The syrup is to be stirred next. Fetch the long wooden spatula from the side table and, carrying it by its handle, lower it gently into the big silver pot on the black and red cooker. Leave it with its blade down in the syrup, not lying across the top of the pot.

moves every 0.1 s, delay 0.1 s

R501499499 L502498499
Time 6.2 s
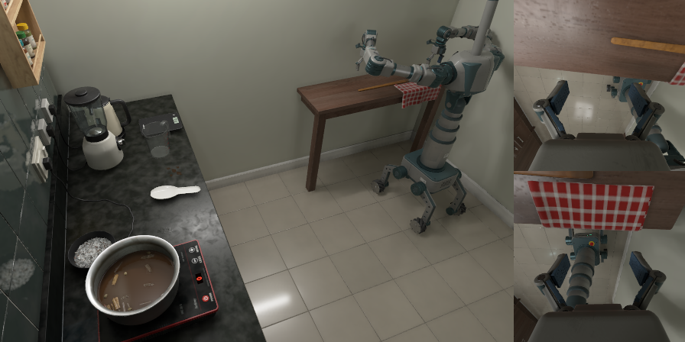C542 R803768816500600500590500543096e879726838 L679765792500600499591500542096e669720713

L508501504500505500500
L518505512500512500500
L529511520500521501500
L538515526500528501491
L541519527500532500500
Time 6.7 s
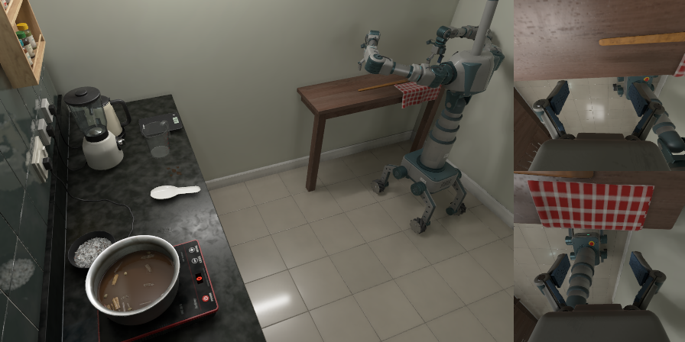C542 R803768816500600500590500543096e879726838 L687769798500600499598501520096e670721719

L539520525501533500481e508504534
L534521522501534500500e508504529
L530521519501534500487e509506529
L526522517501533500500
L522523514501533500488
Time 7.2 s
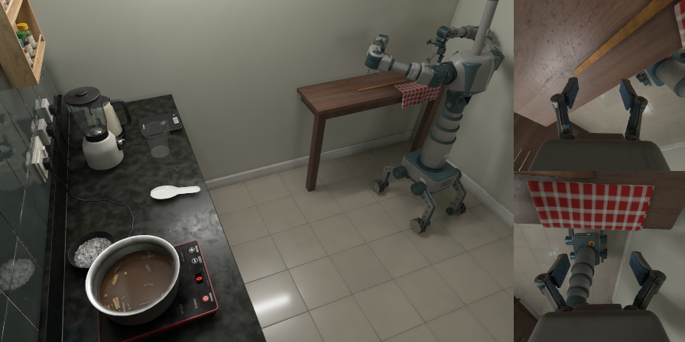C542 R803768816500600500590500543096e879726838 L707782812499600499589500453066e675724738

L518523511500533500500
L514524509500533500497
L510523507501531500500
L506520503501527500500e503508507
L504515501501520500500
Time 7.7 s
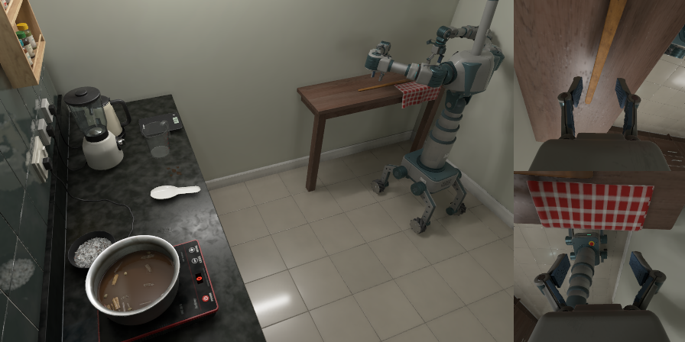C542 R803769816500600500590500543096e879726838 L713794816500600500552500415056e677730745

L502509500501514500500
L501505499500508500500
L501501499500503500500
L501500499500501500500
hold
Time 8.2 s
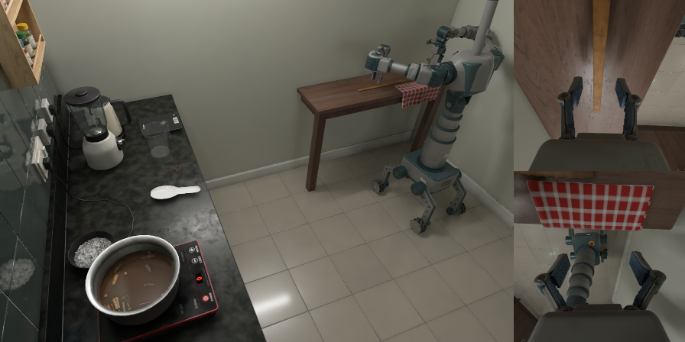C542 R803769816500600500590500543096e879726838 L714799817500600500535500406056e677731746

hold
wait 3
L501496499
hold
hold
hold
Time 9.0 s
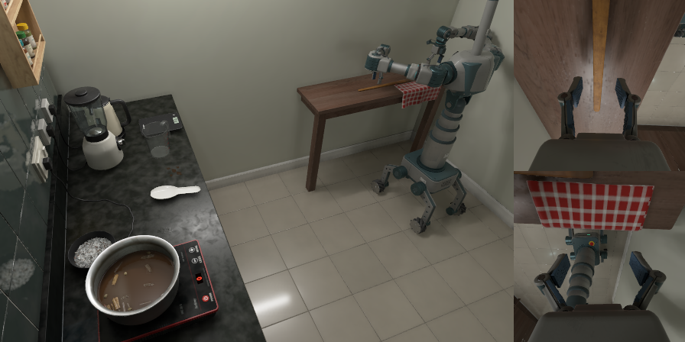C542 R803768816500600500590500543096e879726838 L714798816500600500535500406056e677731746

L500508499500500500494
L499517499
L499521500
L499519500
L500516499
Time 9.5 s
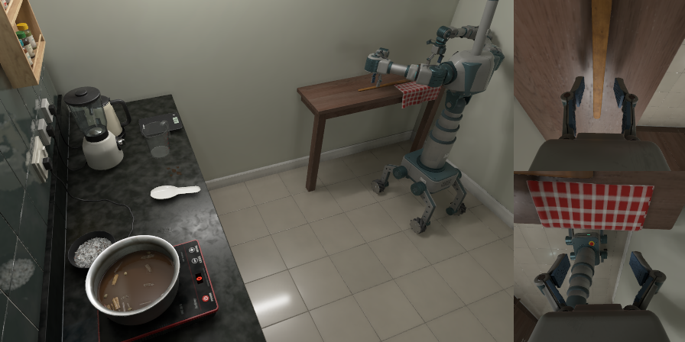C542 R803769816500600500590500543096e879726838 L713807817500600500535500406050e678735746

L501511499
L501506499
L501503499
hold
hold
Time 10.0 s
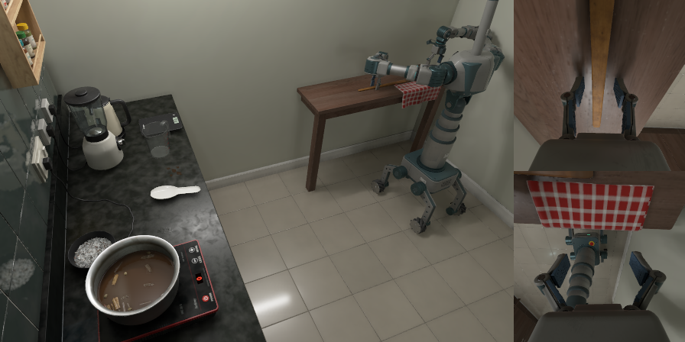C542 R803768816500600500590500543096e879726838 L713811816500600500535500406050e678738747

L500498500500500500460
L500498500500500500460
L501498499500500500460
L501499499500500500460
hold
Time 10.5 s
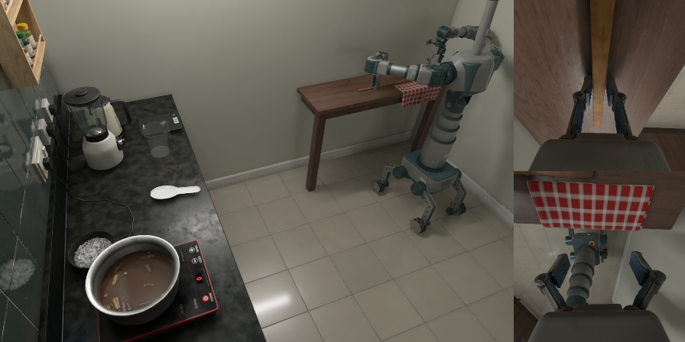C542 R803768816500600500590500543096e879726838 L713811817500600500535500406021e678738747

hold
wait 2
L501492499501500500500
L501483499
L501472499e499486499
L500464499e500482500
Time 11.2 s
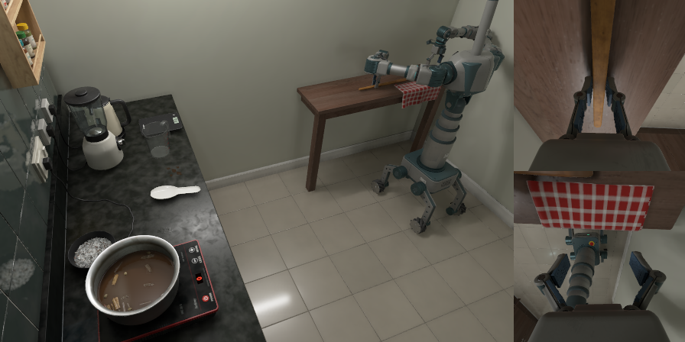C542 R803769816500600500590500543096e879726838 L713805817500600501535501406021e677734746

L500455499e500480499
L501448498500499500500e501478499
L502446498500497500500
L502446498500495499500
L502447498500494499500
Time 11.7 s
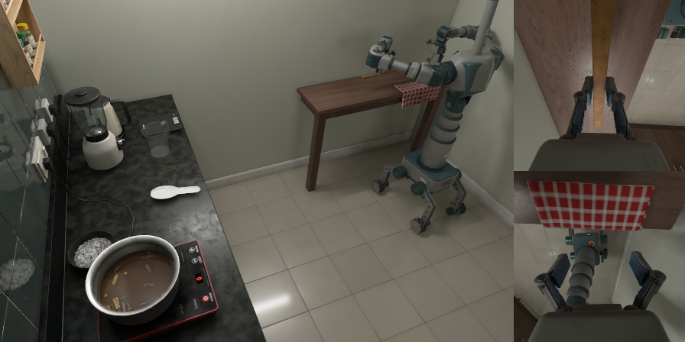C542 R803768816500600500590500543096e879725838 L713779816500600501539501408021e677723744

L502446499500493499500e505476501
R501498500 L502446498500492499500
L502445498500491499500
L503446498500490499500
L503447498500489499500
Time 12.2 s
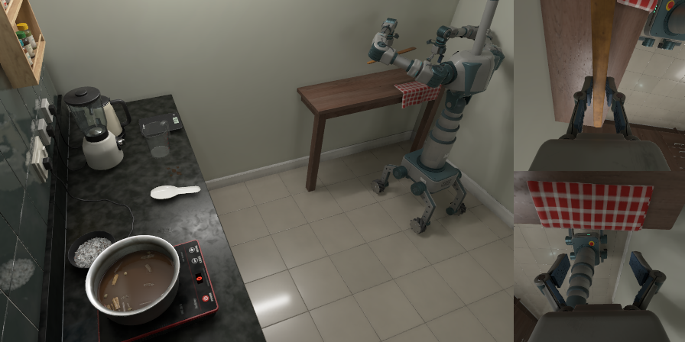C542 R803768816500600500590500543096e879726838 L714750816502600501553500415021e680711743

L502446498500488500500e511475503
L502447498500487500500e513474504
L503452498501488499500e513475503
L503459498501490499500e513474500
L501468498500493500500e512477500
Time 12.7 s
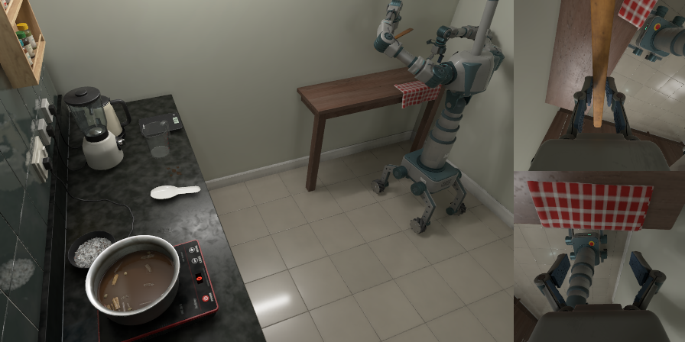C542 R803768816500600500590500543096e879726838 L715726815502600502569500428021e685700744

L501477499500495500500e511482502
L501488499e506491501
hold
hold
hold
hold
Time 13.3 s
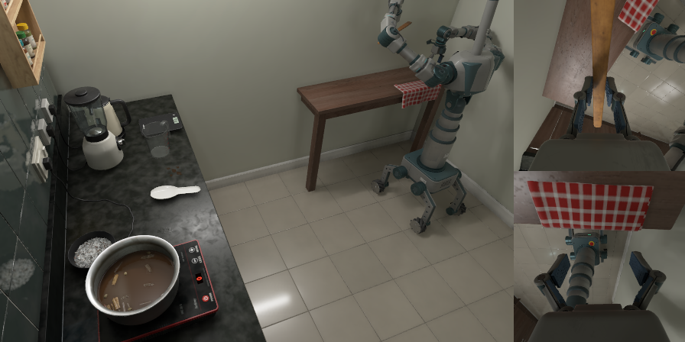C542 R803768816500600500590500543096e879726838 L715719815502600502574500432021e688692743

hold
B500501500
B500503501
B501507503
B502511505
B502515506
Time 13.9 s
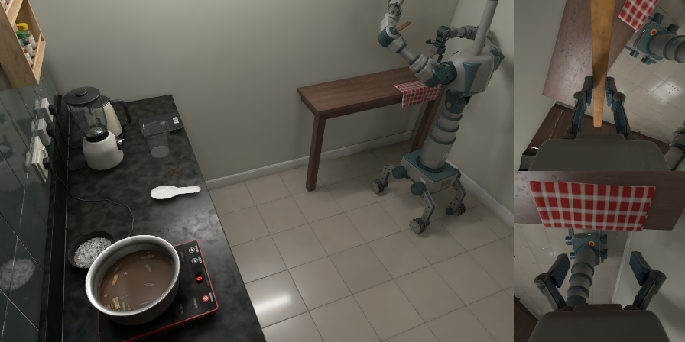C542 R801768815500600499590500543096e875726838 L713718814501600502574500433021e686692741

B502518508
B502521510
B503524511
B503528512
B504532514
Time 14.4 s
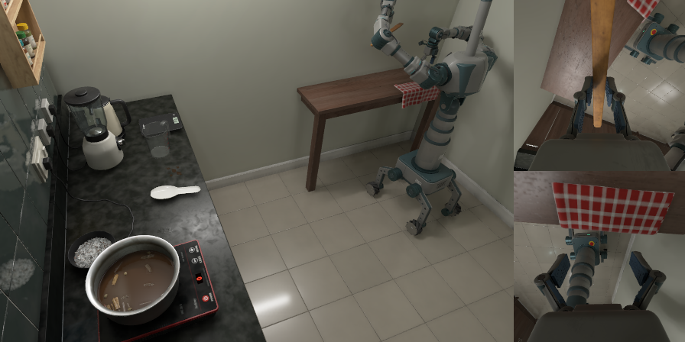C542 R785768811500600500588500547096e859726837 L697719806502600502577500436021e673692732

B504535515
B504538517
B505542518
B505545519
B505547521
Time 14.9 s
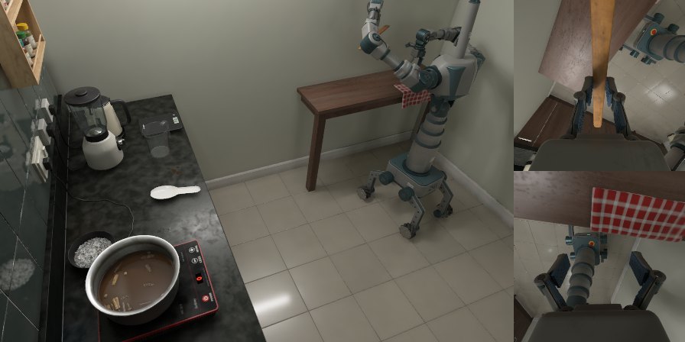C542 R759768802500600499585500552096e831725832 L672719792501600502581500441021e653692716

B505550522
B506553523
B506555524
B506557526
B506560527
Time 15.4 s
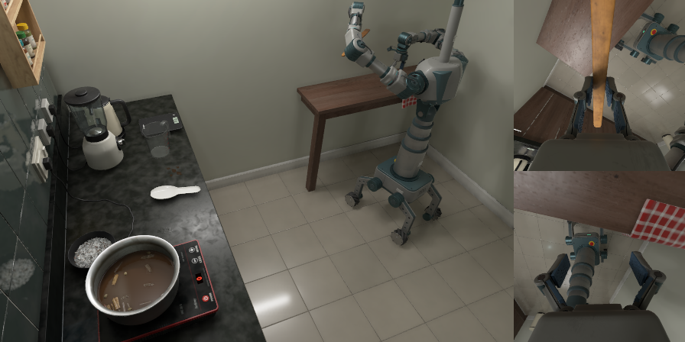C542 R725768787500600499580500560096e794726824 L639719769501600502585500448021e627692692

B507563527
B507565528
B507567529
B507569530
B507570531
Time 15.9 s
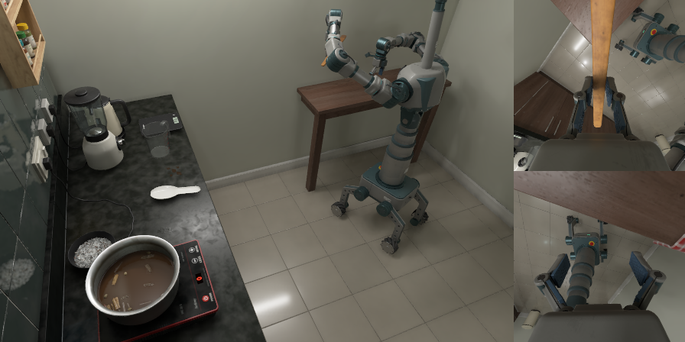C542 R685768765500600500573500568096e750726809 L601719738501600503591500458021e597692660

B507571532
B507572532
B507573532
B507575532
B507576533
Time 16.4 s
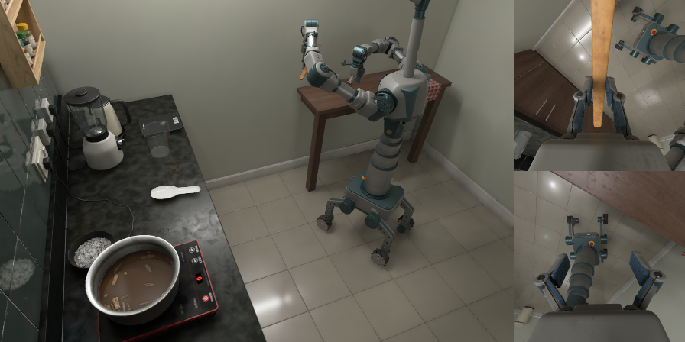C542 R644768736500600500565500576096e703726787 L564719699501600503595500469021e570692621

B507576533
B508576534
B508576534
B508577534
B507577533
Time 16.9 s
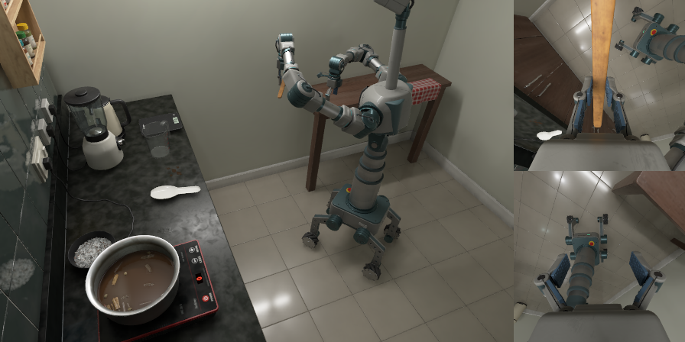C542 R604769699501600500554500584096e657726758 L530719653500600503598500481021e545692576

L501498498 B507576533
B507576534
B508576533
B508575533
B507574533
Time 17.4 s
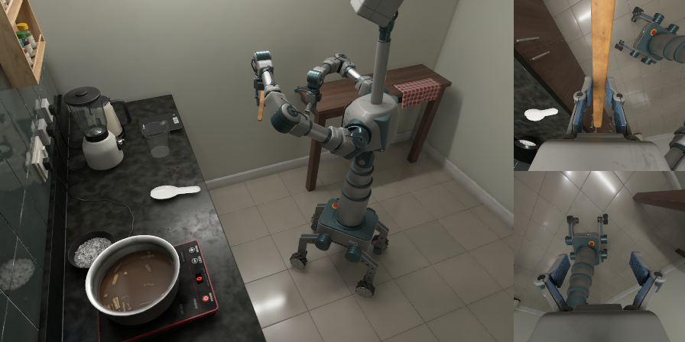C542 R570768659501600500544500590096e615726724 L502719603500600503600500493021e527692530

B507572532
B507571531
B507570530
B507569530
B507566529
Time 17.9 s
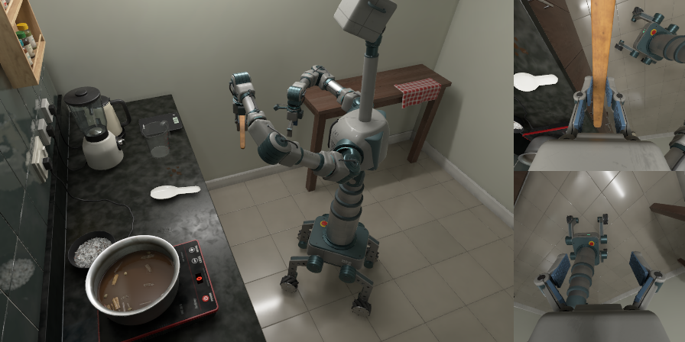C542 R543768617501600500533500594096e580726687 L482719554500600503600500505021e516692484

B506564528
B506562527
B506560527
B506558526
B506555524
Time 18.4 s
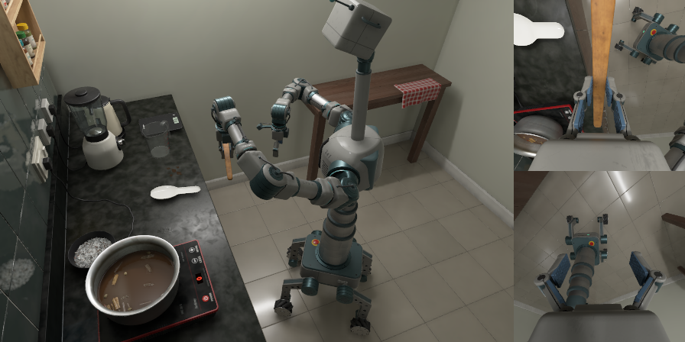C542 R526768582501600500524500597096e558726659 L471719513499600503599500514021e511692451

B506553523
R502499501 B505550522
B505547521
B505544519
B505541518
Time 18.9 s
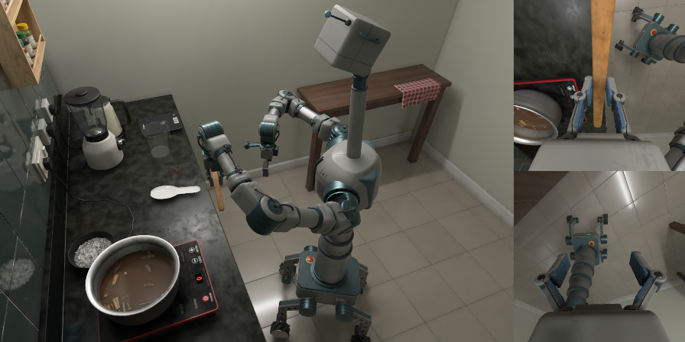C542 R512768547501600500515500599096e535726623 L463719473499600503597500523021e508692411

B504538517
B504535516
B503531514
B503528512
B503525510
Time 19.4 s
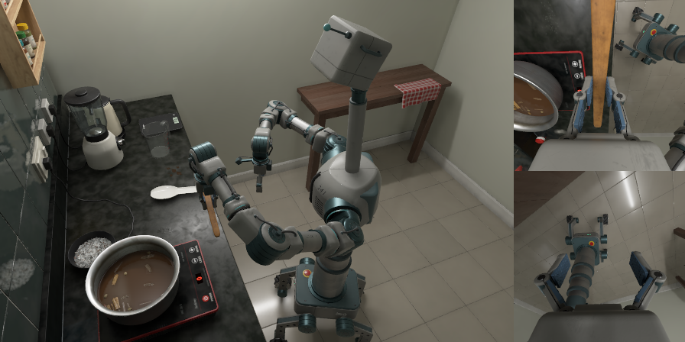C542 R505768524501600500509500600096e524726601 L460719448499600503596500529021e509692389

B503521509
B502517508
B502514506
B501510504
B501506503
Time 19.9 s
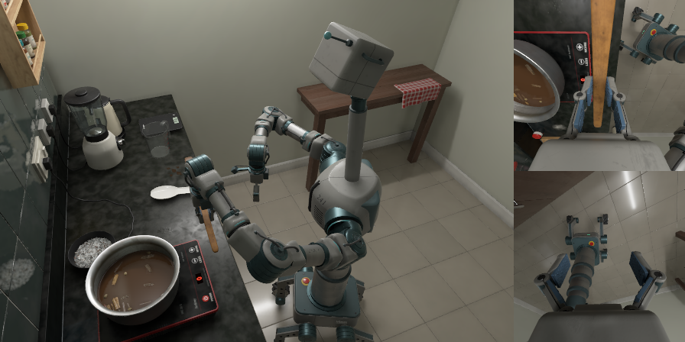C542 R502768514501600500507500600096e520726592 L459719437499600503595500531021e509691379

hold
hold
hold
hold
hold
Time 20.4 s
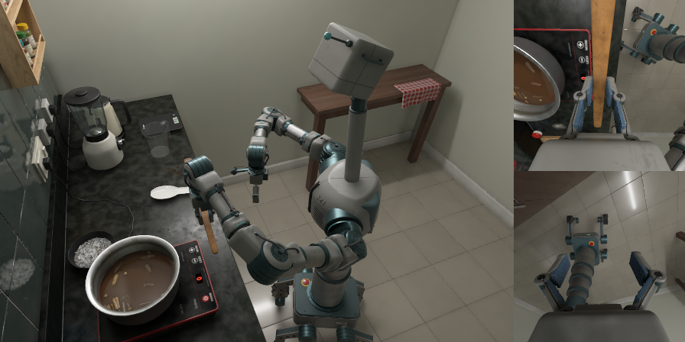C542 R501769513501600500506500600096e519726590 L459719436499600503595500531021e509691378

hold
L501499500500496500500
L501498501500491500500
L501498501500486500500
L501498501501483500500
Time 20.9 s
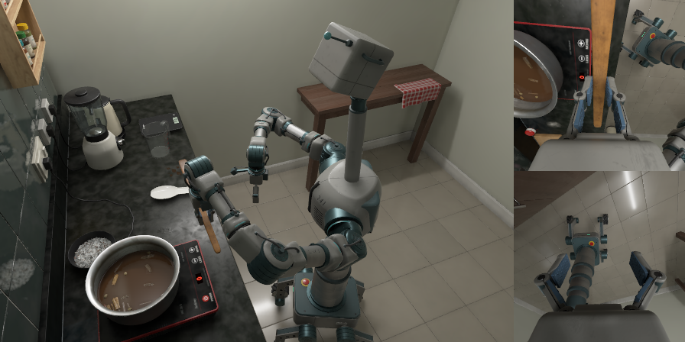C542 R501768513501600500506500600096e518726590 L459719436499600502590500543021e510691378

L501499501501481500500
L501499501500481500500
L501498501500481500500e502495503
L501498501500481500500
L502498500501481500500
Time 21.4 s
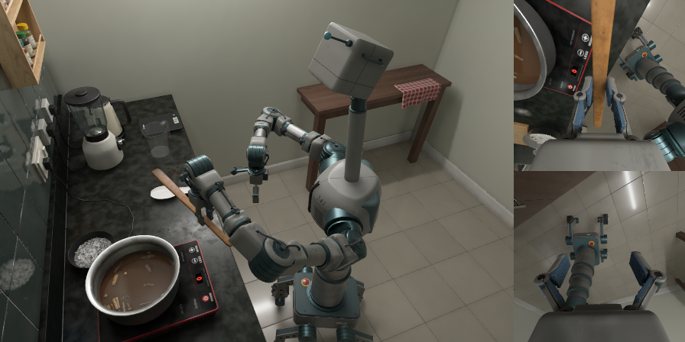C542 R501768513501600500506500600096e518726590 L459719436498600502569500572021e511689378

L501498501501481500500
L501498501500481500500
L501498501500481501500
L501498501500482501500
L501498501500482500500e501495504
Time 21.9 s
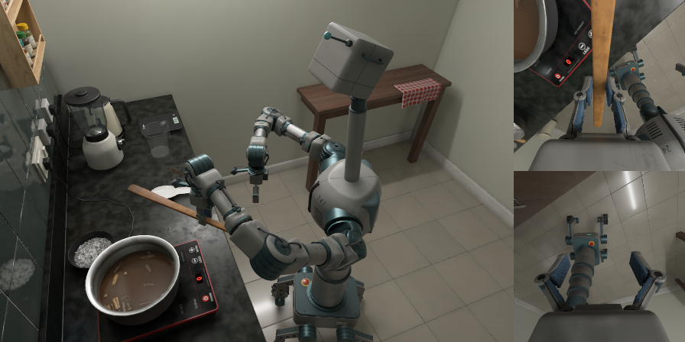C542 R501768513501600500506500600096e518726590 L458719437497600501539500592021e511688379

L501499501500481500500
L501499501500481500500
L501498501501481500500
L501498501501481501500
L501498501500482501500
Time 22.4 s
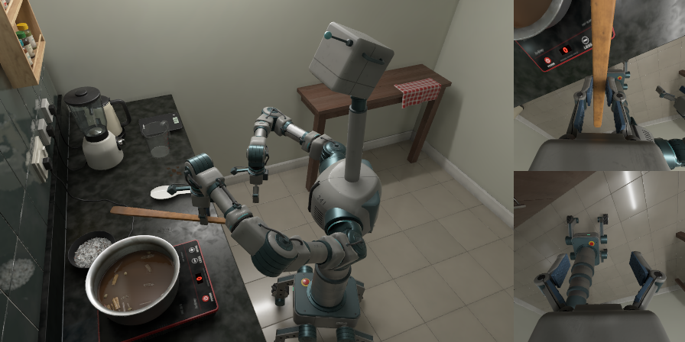C542 R501769513501600500506500600096e518726590 L458719437497600500508500600021e512686380

L501498500500482500500e501495506
L501498500500481500500
L501498501500481500500
L500498501501481499500
L499497500502482497500
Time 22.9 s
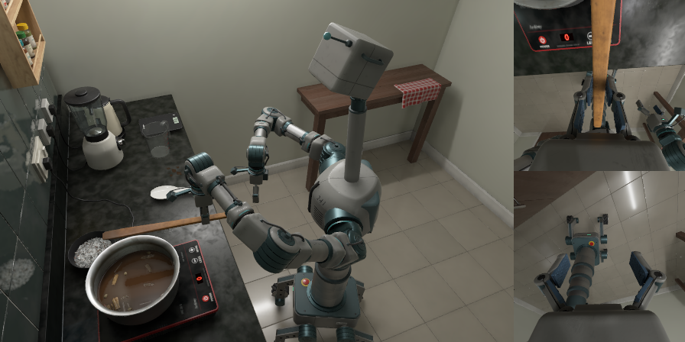C542 R501768513500600500507500600096e518726590 L458718437498600500469500595021e513683381

L496495497503484493500
L493494494505487489500
L488496491507489487500
L485499489507491487500
L485503488507493489500
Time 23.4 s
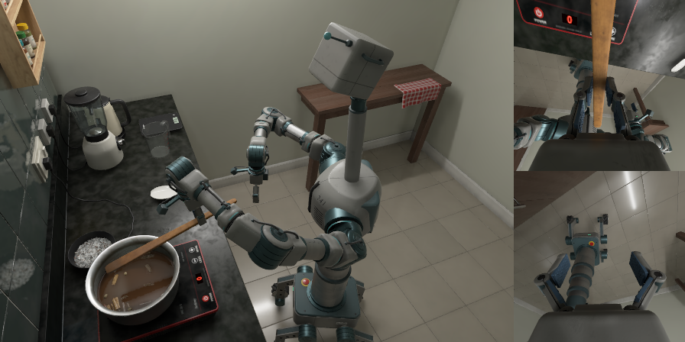C542 R501768513500600500506500600096e518726590 L452717434517598511447500585021e508687386

L486507488506494491500
L488510489504496494500
L489511491503498496500
L491511492502499497500
L492510493502499497500e492508510
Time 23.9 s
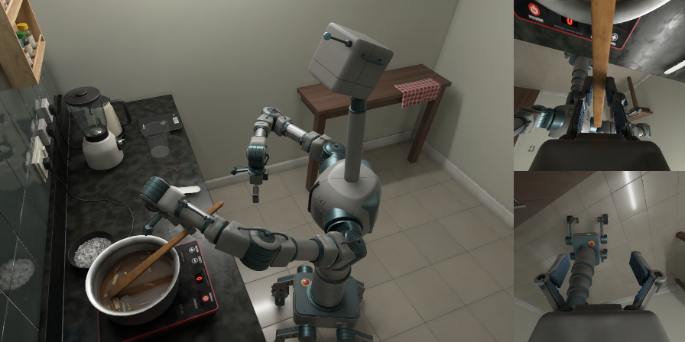C542 R501768513500600500506500600096e518726590 L445723428528594521441500581021e502694389

L494509494
L495508495501500499500
L496507496
L497505497
L499503498500500500500
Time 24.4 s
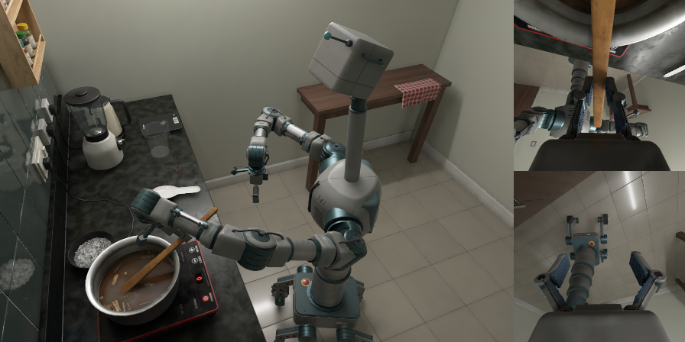C542 R501769513501600500506500600096e518726590 L441727426531592523441500581021e500697391

L500502499
hold
hold
hold
hold
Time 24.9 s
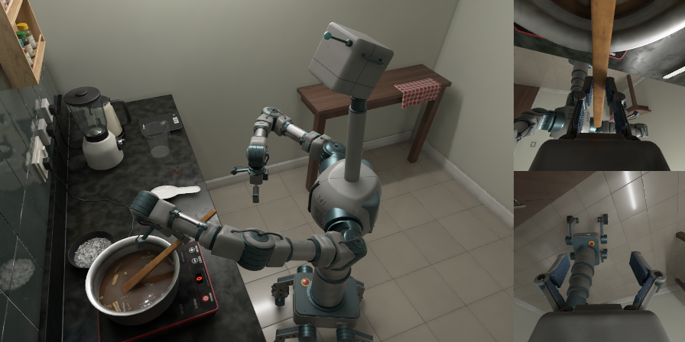C542 R501768513500600500506500600096e518726590 L441728425531593523441500581021e499697391

L502500500500500499534
hold
hold
hold
hold
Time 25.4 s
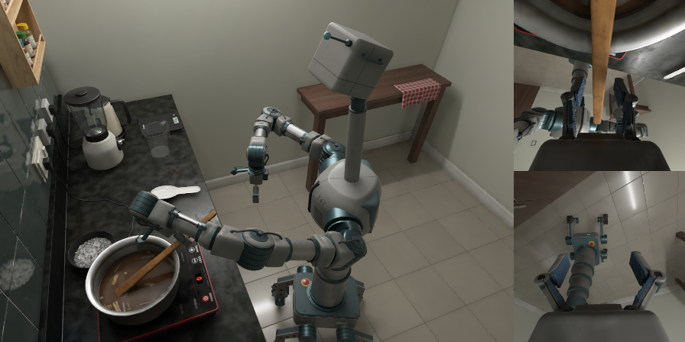C542 R501768513501600500507500600096e518726590 L441728425531592523441500581055e499698392

hold
L501495500
L500488498e499491518
L499478496501500502500e502481525
L500464494502498506500e506479518
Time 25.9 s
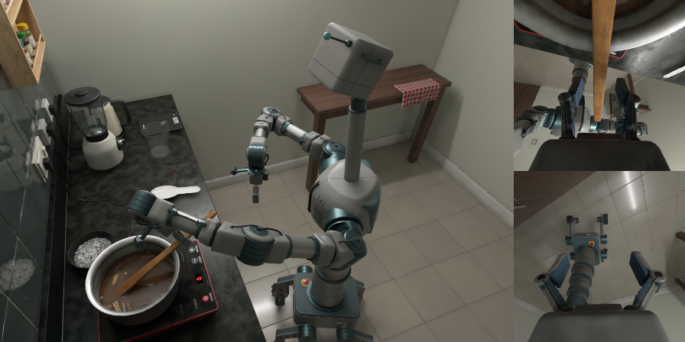C542 R501769513501600500506500600096e518726590 L440725424532592523441500581055e499696394

L503456492503496510500e510482502
L509455489504495513500e516483480
L514459487504495514500
L521464485504495515500
L526472484504495514500
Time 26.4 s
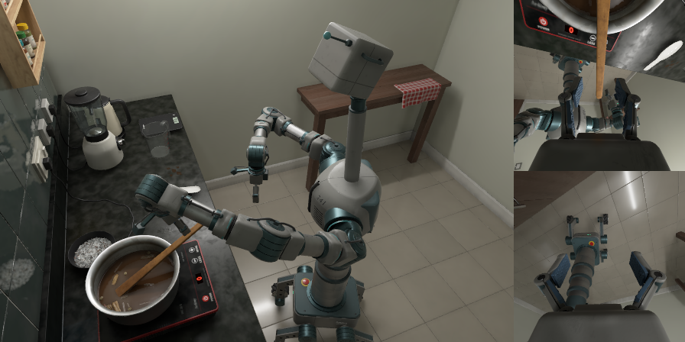C542 R501768513501600500506500600096e518726590 L443704419510595530437482576055e509684389

L526483485504496511500
L521493489503498507500
L511498495
L504499499
hold
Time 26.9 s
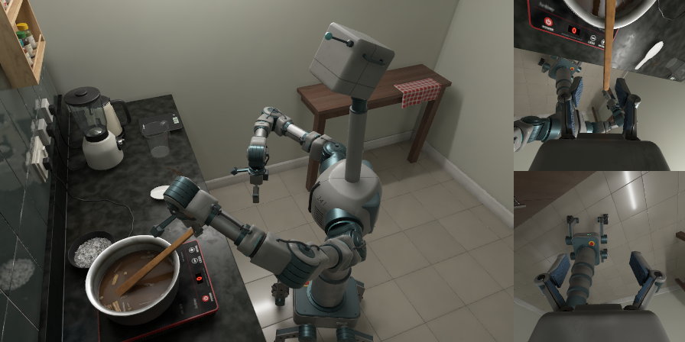C542 R501768513501600500507500600096e518726590 L453698413495594535437470572055e524681369

hold
hold
hold
L502498502
hold
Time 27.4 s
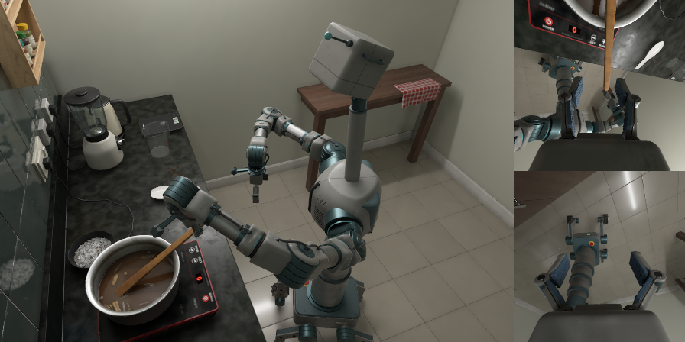C542 R501768513501600500506500600096e518726590 L453698413495594535437470572055e524681369

L502498502
hold
hold
hold
hold
